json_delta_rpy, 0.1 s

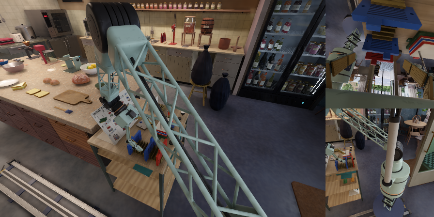R 646 104 990, -45 -55 -71, 77 -63 0, 176. Base. Head -16 37. Camera 63 186 1666, 77 -23 -60, -28 -96 0

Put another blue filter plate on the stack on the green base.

{"arm": {"position": {"x": -0.2, "y": 0.0, "z": -10.0}}}
